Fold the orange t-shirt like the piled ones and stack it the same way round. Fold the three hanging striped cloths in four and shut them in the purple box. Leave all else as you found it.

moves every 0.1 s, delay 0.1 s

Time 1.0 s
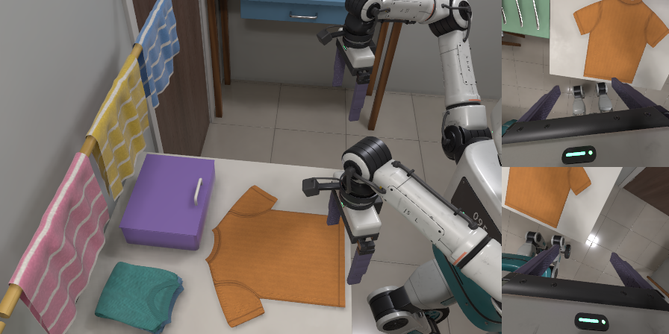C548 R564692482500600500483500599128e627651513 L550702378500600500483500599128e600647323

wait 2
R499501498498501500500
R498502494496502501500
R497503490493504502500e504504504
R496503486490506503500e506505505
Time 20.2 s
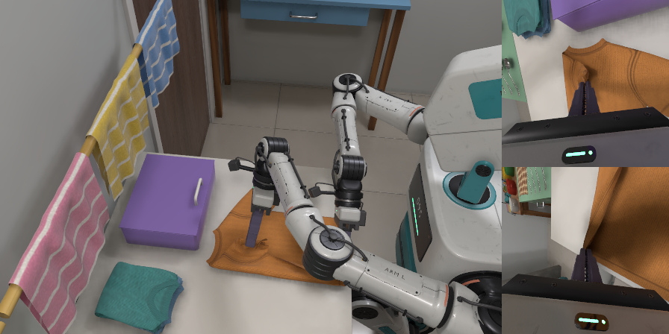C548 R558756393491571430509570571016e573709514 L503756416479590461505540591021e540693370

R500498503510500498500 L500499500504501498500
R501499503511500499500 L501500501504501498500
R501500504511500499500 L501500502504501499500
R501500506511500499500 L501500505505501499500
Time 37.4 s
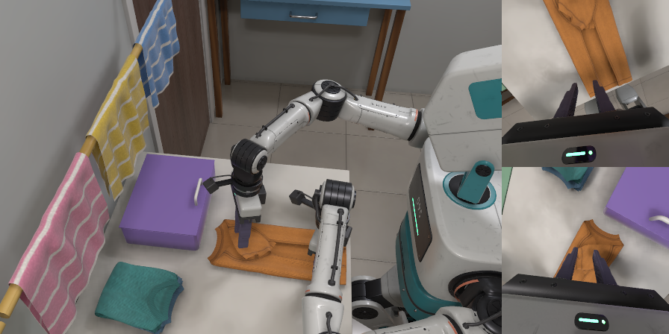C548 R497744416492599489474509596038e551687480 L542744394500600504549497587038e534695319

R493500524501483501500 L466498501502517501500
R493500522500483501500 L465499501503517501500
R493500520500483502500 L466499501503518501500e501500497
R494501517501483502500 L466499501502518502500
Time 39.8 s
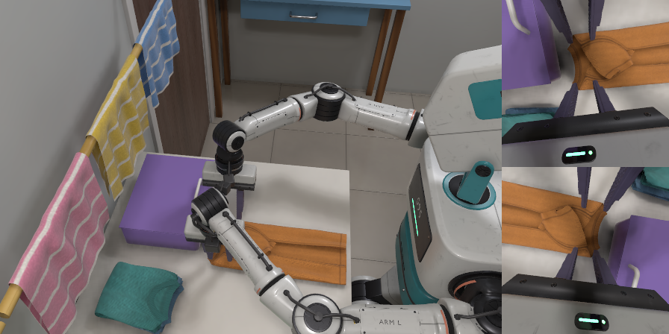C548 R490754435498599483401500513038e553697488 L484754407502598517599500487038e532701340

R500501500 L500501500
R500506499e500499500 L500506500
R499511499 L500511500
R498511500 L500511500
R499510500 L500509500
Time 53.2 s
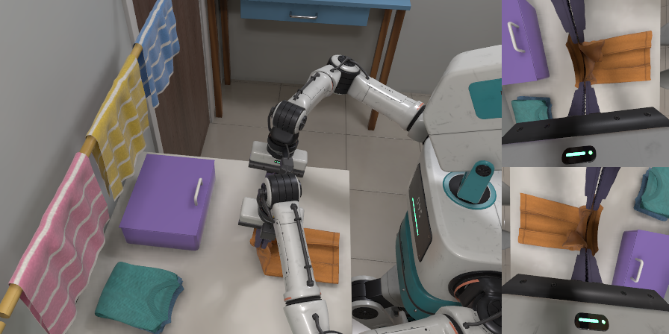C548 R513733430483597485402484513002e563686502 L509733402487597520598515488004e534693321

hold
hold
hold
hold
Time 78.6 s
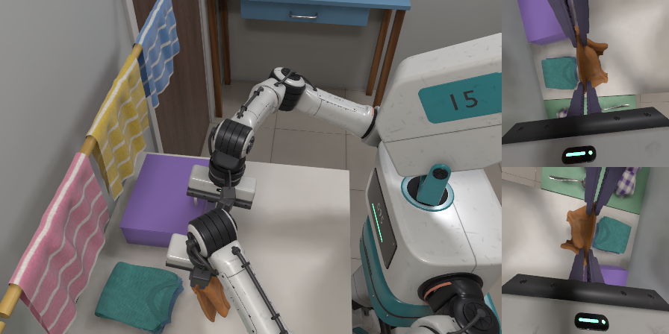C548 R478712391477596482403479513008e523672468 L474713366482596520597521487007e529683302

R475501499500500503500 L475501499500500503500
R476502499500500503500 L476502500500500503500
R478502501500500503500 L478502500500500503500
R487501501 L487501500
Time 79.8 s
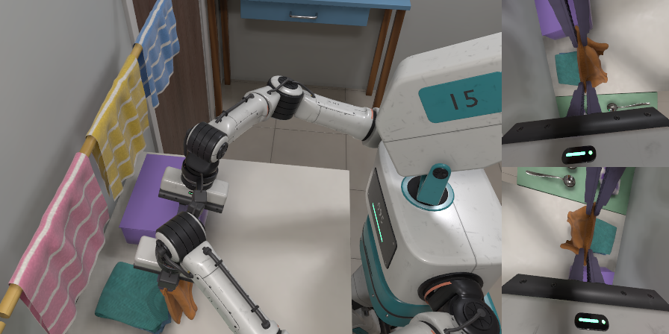C548 R465713391472594482404474513008e522673464 L461713365477595520596526487007e527683307

hold
hold
hold
hold
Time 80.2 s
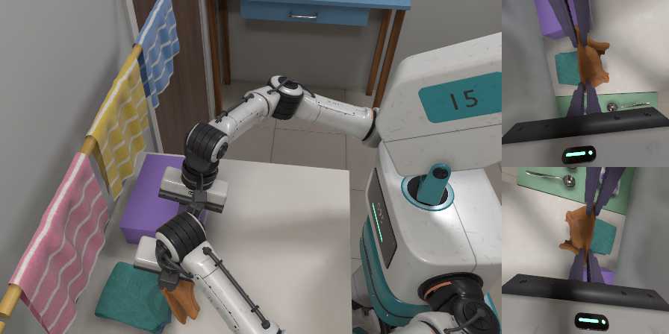C548 R465713391472594482404474513008e522673464 L461713365477595520596526487007e527683307

hold
hold
hold
hold
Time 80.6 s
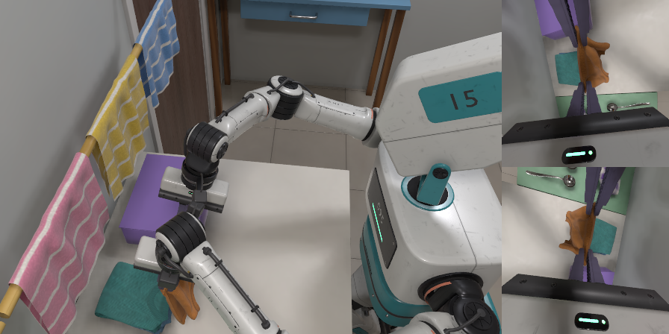C548 R465713391472594482404474513008e522673464 L461713365477595520596526487007e527683307

hold
hold
hold
hold
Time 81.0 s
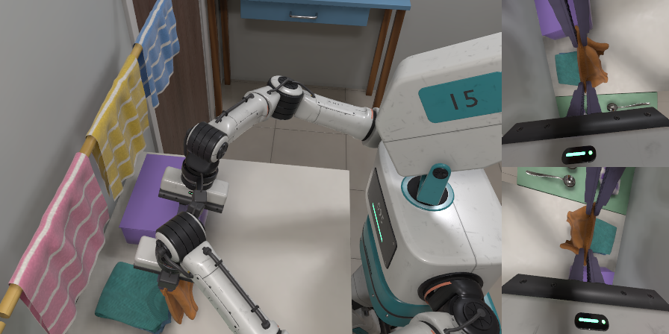C548 R465713391472594482404474513008e522673464 L461713365477595520596526487007e527683307

hold
hold
hold
hold
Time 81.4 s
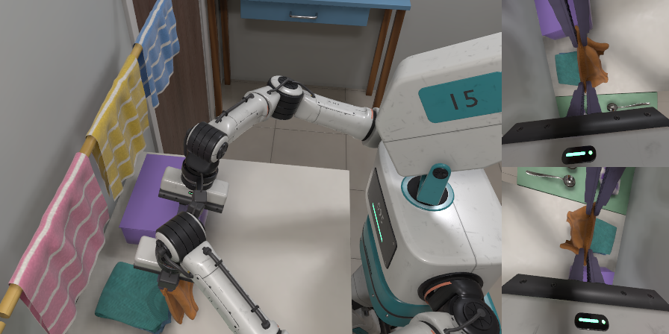C548 R465713391472594482404474513008e522673464 L461713365477595520596526487007e527683307

hold
hold
hold
hold
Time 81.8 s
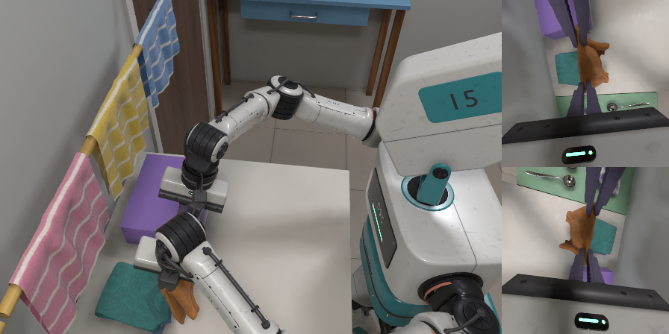C548 R465713391472594482404474513008e522673464 L461713365477595520596526487007e527683307

hold
hold
hold
hold
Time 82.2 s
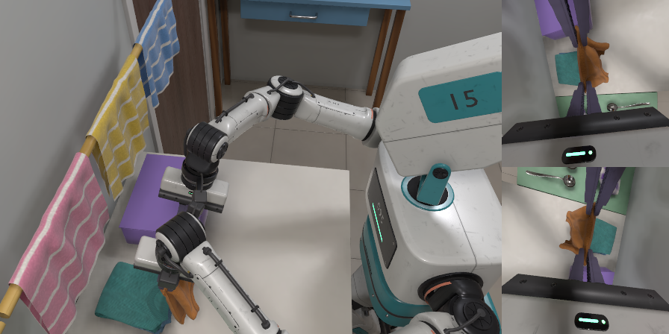C548 R465713391472594482404474513008e522673464 L461713365477595520596526487007e527683307

R494501500500500501500 L492501500
R488503499 L485503500500500501500
R485506499500500501500 L483505500e498498508
R486507499 L484507499500500501500
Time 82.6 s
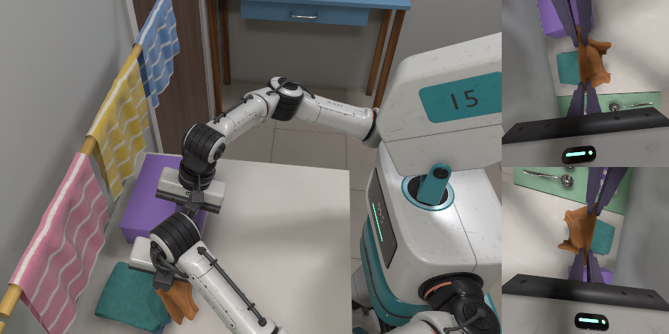C548 R461714391471594482404473513008e521674461 L457714365476595521596527487007e526682310

R487509500500500502500 L485508499501500502500
R487511500 L486511500500500502500
R487513500 L486513500500500502500
R487514501500500501500 L487514500500500502500
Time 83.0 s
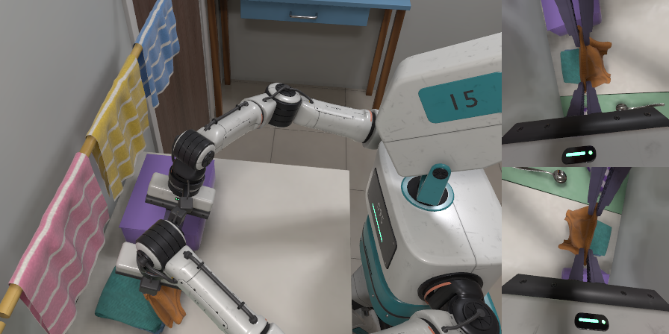C548 R455718390470593482405472513008e520677459 L450718365475594521595528487007e524684313

R486514501500500502500 L486514501500500502500
R486513502500500503500 L485513502500500502500
R485513503501500503500 L485513503500500503500
R484513504501500503500 L484513503500500503500
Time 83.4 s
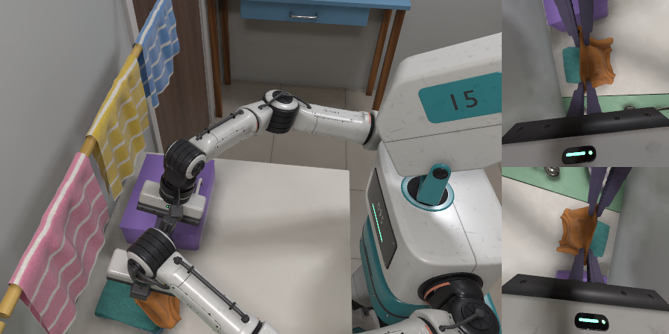C548 R449725391467593482406469513008e519681458 L444725366473594521594531487007e523687316

R484513503500500503500e499504499 L483514503501500503500
R483514503500500503500 L483514503501500504500
R483513503501500504500 L484513503500499504500
R484514503501500504500 L484514503500499504500
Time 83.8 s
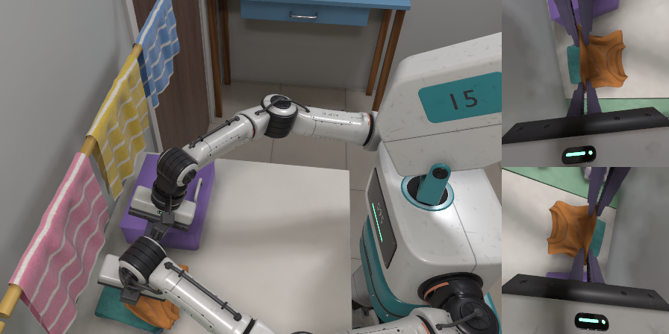C548 R442731392463591482407465512008e518684457 L436731367468592522593535487007e522690320

R484515504500500503500 L484515503501500504500
R484516504500500503500 L484516503501500504500
R485515503500500504500 L484516503500500504500
R486515502500500504500 L486515503500500504500
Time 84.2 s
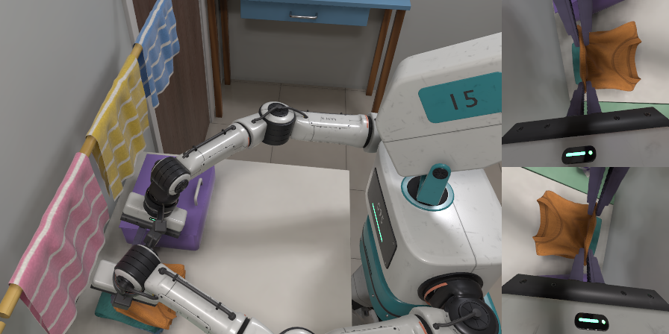C548 R435738394459589483409460512008e518688456 L429738369463590523591540488007e521694323

R487514503501500504500 L487514503500500504500
R490514503501500504500 L488514502501500504500
R491513502500500504500 L490513502501500504500
R492512502500500503500 L492512502500500504500
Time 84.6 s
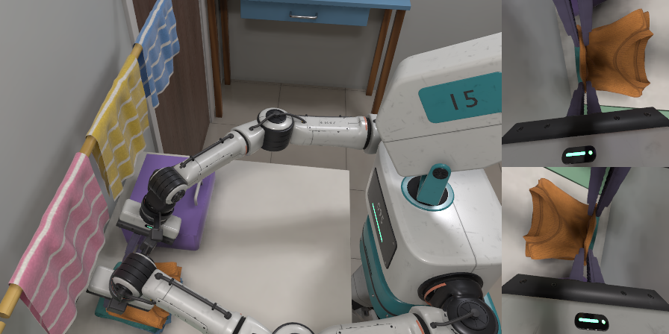C548 R429744395454587484411455512008e517692456 L424744370459588523589545488007e520698325

R493511502501500503500 L494511502500500503500
R495509502500500503500 L495509502500500503500
R498506501 L497506501
R499505501
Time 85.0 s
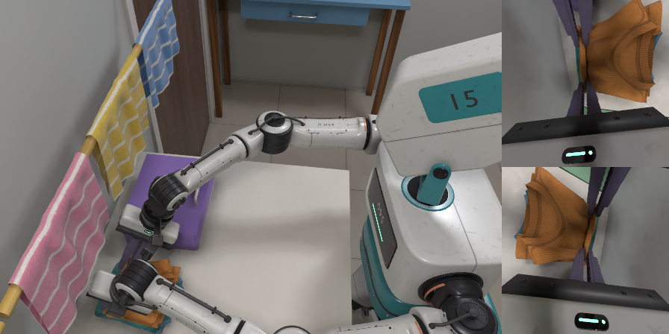C548 R427748396450585484414451511008e517694457 L422748371455586523586549488007e520700325

L499504500
hold
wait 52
R498501501 L498500500
R496498501501500499514 L496497501500500499515
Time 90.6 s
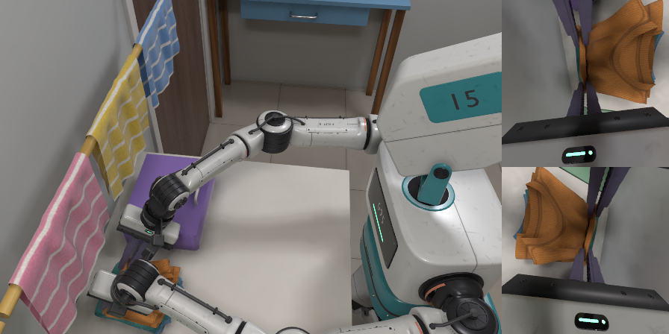C548 R427748396450585483414451512008e517694456 L422748371454586523586549488007e520700325

R494496502501500500500 L494496501501500500500
R493495501500500502526 L493495501501500502527
R493493500500500503500 L493494501500500503500
R493494500500500502500 L493494501500500502500
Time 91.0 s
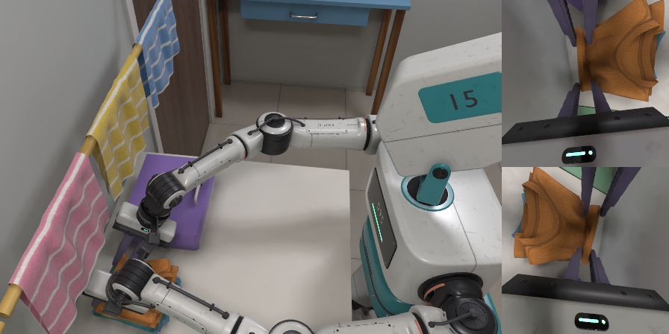C548 R424745397449584484414450511034e517693454 L419746371454585524586550488034e520699328

R494495501500501502500 L493494500500500502500
R495495501500500503500 L495495501500500503500
R494496501501500504500 L495496502501500504500
R492497501501500504500 L492497501501500504500
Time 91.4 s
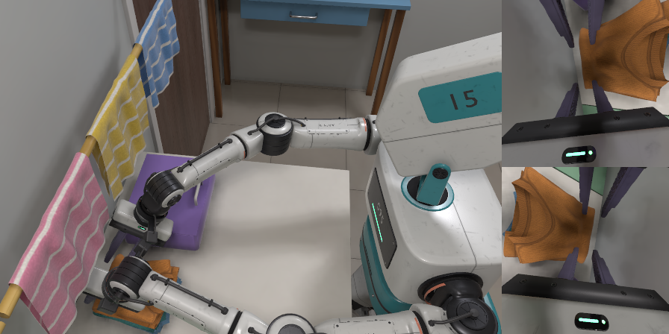C548 R422743397446582485416447511034e517693454 L416743372450583524584553489034e520698329

R491497500500500503500 L490497501500500503500
R490498502500500503500 L490497501500500504500
R491497501500500504500 L492497501501500504500
R494496500501500504500 L494497500501500503500
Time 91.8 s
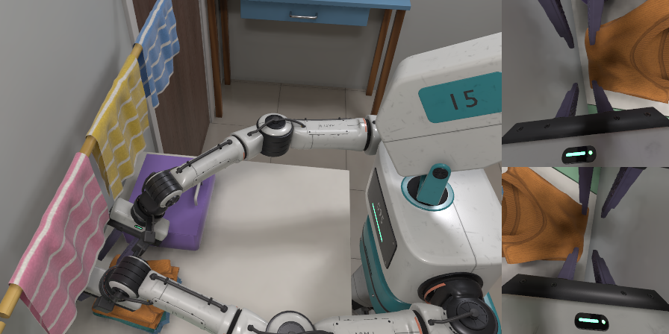C548 R418742398441580485419442511034e517693453 L412742372446580525581558489034e519698331

R498493500e502493502 L498493501
R502489500 L502489500
R505484499 L505484499e501489491
R508481499500500499500 L507481499e501487490
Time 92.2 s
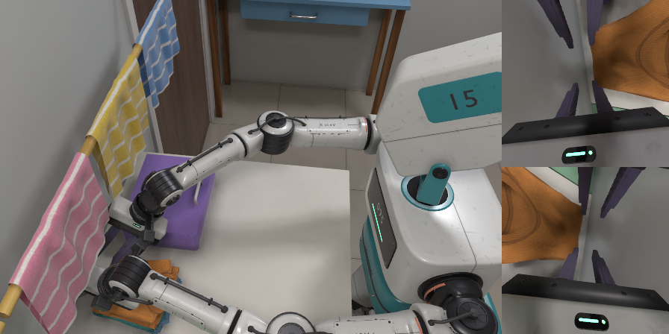C548 R418738397439578486421440510034e517690454 L412738372444579526579560489034e520696329

R511477499 L511477498500500499500e501489489
R512477499500500499500 L513477498
R507484499 L508484499
hold
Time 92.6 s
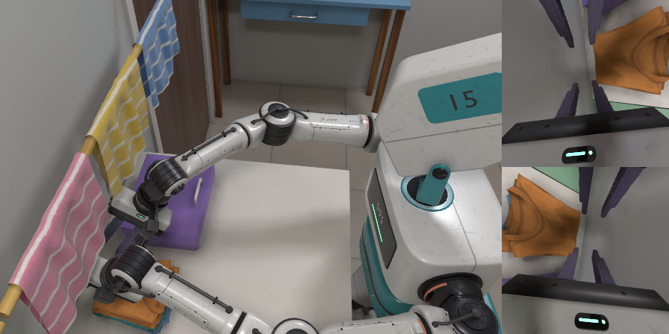C548 R422728397440579486420441510034e518685456 L417728371444579525580559489034e521692324

R499501500
hold
R502500500 L501499500
R509499500500500501500 L508499499
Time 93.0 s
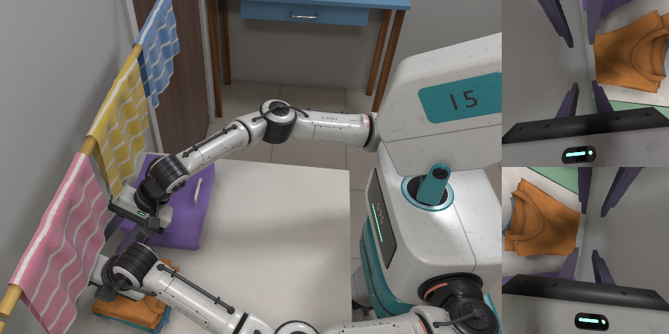C548 R422728397440579486420441510034e518685456 L417728371445579526580559489034e521692324

R517498501500500502500 L517499498500500502500
R524496503500500506500 L523499498501500506500
R527496505501500509500 L526498499502500509500
R530496507501499510500 L528497501502501510500
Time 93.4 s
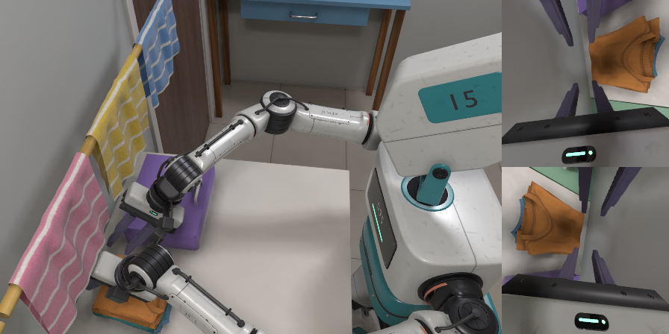C548 R432727398433573486426434510034e520683469 L426727370438574526575566491034e525695307

R532495509501499510500e509491532 L530496503502502510500
R531495511501500510500 L530495504502502510500
R529493511501500510516 L528494504502501510516e515504475
R525493513501499509500 L524494505502501510500
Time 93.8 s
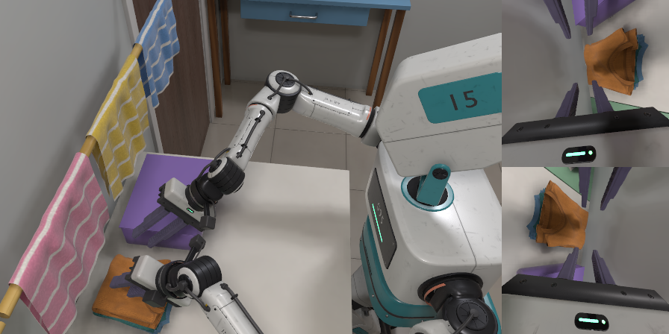C548 R444724402423563487436423509034e524680482 L437725371428563529564576491034e532699293

R521492515502499510500 L520493506502502510500
R517492515502500512500 L516492507503502512500
R513491516502500514500 L513492507503501514500
R512490519502500515500 L512490508502501515500
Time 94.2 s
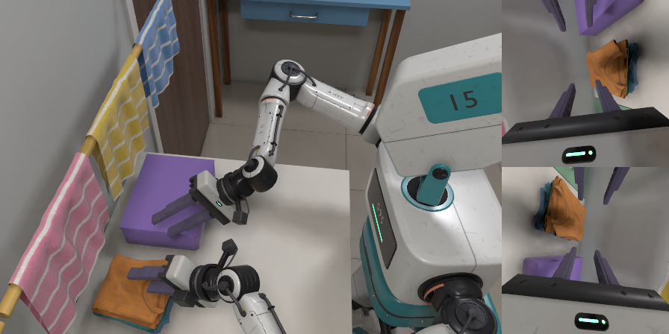C548 R453720408413548487451413507050e527681491 L446722374418548532549587494050e537703287

R512489520502500515500 L512488509502501515500
R511489521502500515500e510503520 L511487510502501515500
R510487522502500516500 L510486510502502515500
R509486522502500516500 L509485510502502516500
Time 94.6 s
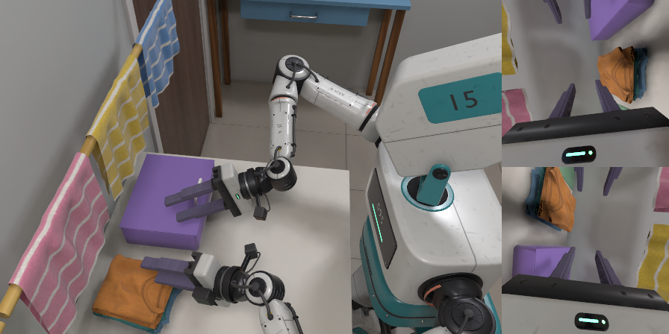C548 R458715418404526488473404504050e532683500 L451717378410527535527596496050e540710285

R509486521502499515500 L508485510503501516500
R508485521502500515500 L507484511503501516500
R506486520502500516500 L506483511502501516500
R504486517502500516500 L504483509502501516500
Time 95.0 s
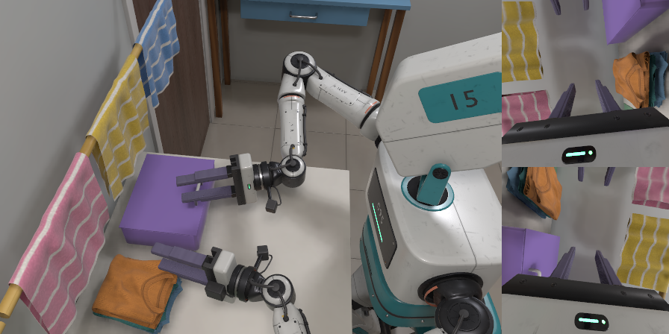C548 R462709427401503488497400501050e538688509 L455710383407503537503600499050e541719287

R503486514502500515500 L503485508502501515500
R502491508502500509500e505502505 L502491505502501509500e500508504
hold
hold
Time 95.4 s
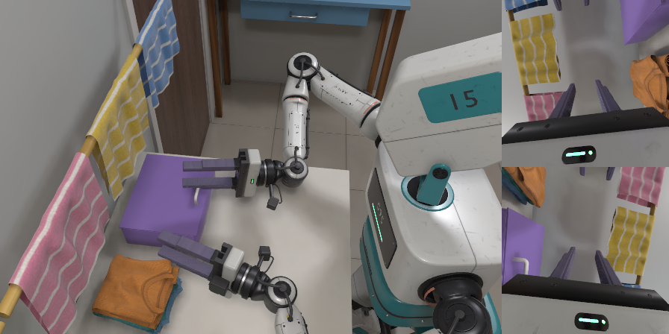C548 R464704432402487487514401498050e540690512 L456704385409487539486599502050e541723288

hold
R500493505500500507500 L500492503500500506500
R500487510501500513500 L500485506501500513500
R499485513502500515500 L499482508502499515500
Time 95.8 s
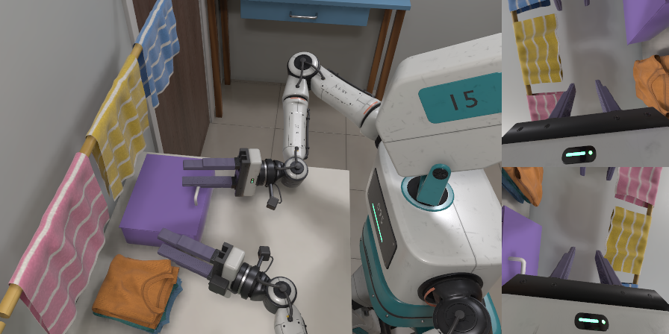C548 R464702433403480487521402497050e541692513 L456702386410480539480598503050e541726290

R499484511502500515500 L499481508503500515500
R499483511502500515500 L499480508502500515500
R498484510502500515500e501502501 L498480507502500515500
R498484509502500515500 L498480507502500515500
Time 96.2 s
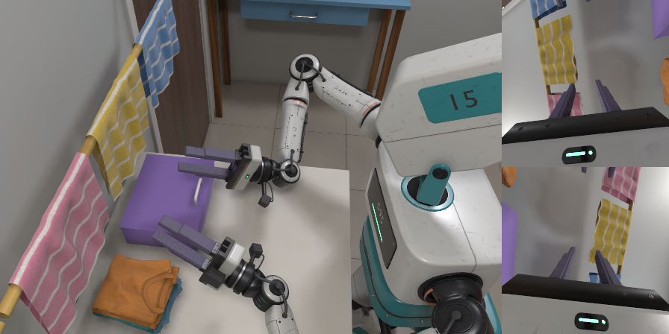C548 R463695439410458486543410494050e543694515 L455693390417459537458590506050e539732296

R497484508502500514500 L498481506502500515500
R496485508502500514500 L498481506502500515500
R496486508502500515500 L497483506502500515500e491501515
R497488506502500515500 L497486505502500515500e490498515
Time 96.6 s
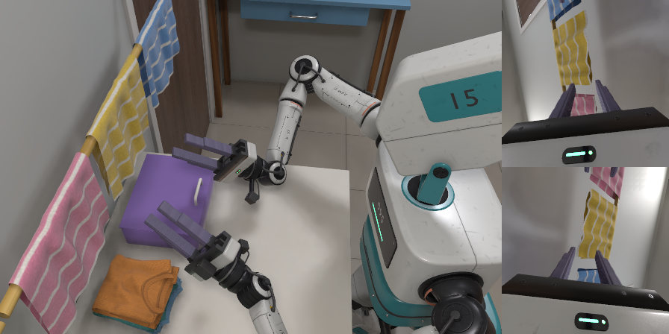C548 R462688442422440484562422492050e542696514 L454685393428440536438578508050e536734303

R497489505502500514500 L497487504502500514500
R496491504501500510500 L497489504501500511500
R496493503501500506500 L497492504500500506500
L499495502
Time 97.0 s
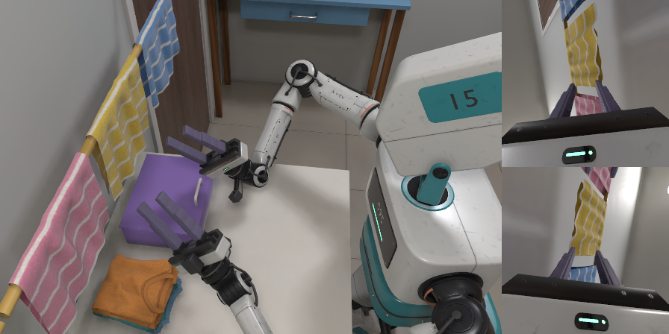C548 R460683444434427482575435490050e540697512 L453680395441427534425565510050e533732309

L500498500500500501500
hold
hold
R497496501499500496500 L496500500
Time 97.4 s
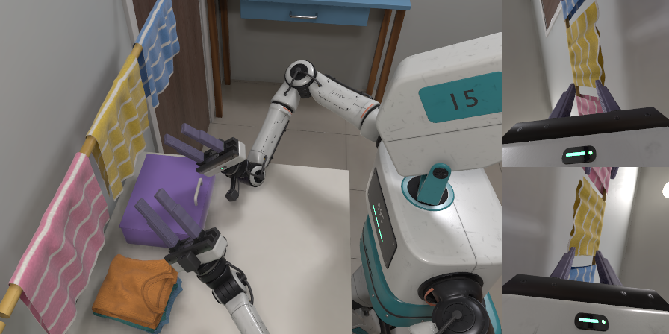C548 R460683445435426482576436490050e540697512 L453679395442426534424564510050e532732309

R495494502499500493500 L492499499
R493495502499500491500e507489506 L490499499
R491497502499500491500 L490499499
R489498502499500495500 L489498499
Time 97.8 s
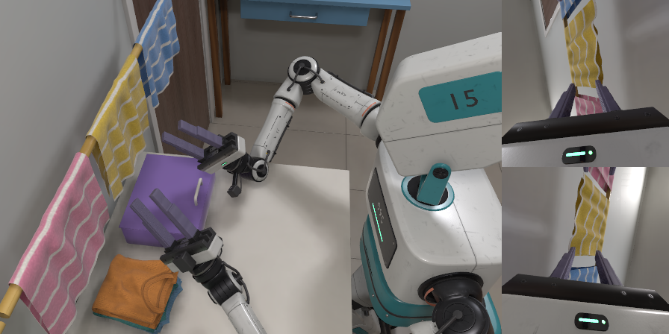C548 R457681445427433483568428491050e543693514 L449679394442426534424564510050e531731310

R486500503 L488498501
R484501502 L489498501
R485500503 L490498501
R487499502 L491496501
